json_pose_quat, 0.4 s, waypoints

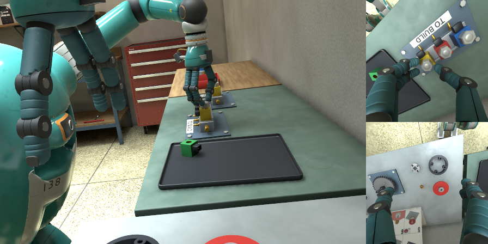R 408 -328 238, 0 0 -100, 0 100 0, 126, tips 0 -75 146, 12 74 147, -12 74 147. L 445 276 98, 0 0 -100, 52 85 1, 27, tips 0 23 145, 12 -22 147, -12 -22 146. Base. Camera 574 -616 317, -20 93 -30, 98 17 -13
{"right": {"position": [0.408, -0.328, 0.238], "rotation": [0.000, 0.000, -1.000, 0.000], "gripper": 0.126, "thumb": [0.000, -0.075, 0.146], "index": [0.012, 0.074, 0.147], "middle": [-0.012, 0.074, 0.147]}, "left": {"position": [0.445, 0.276, 0.098], "rotation": [0.001, 0.271, 0.962, 0.003], "gripper": 0.027, "thumb": [0.000, 0.023, 0.145], "index": [0.012, -0.022, 0.147], "middle": [-0.012, -0.022, 0.146]}, "base": [0.000, 0.000, 0.000]}

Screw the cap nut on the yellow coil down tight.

{"left": {"position": [0.445, 0.276, 0.093], "rotation": [0.003, -0.096, 0.995, 0.000], "thumb": [0.000, 0.023, 0.146]}}
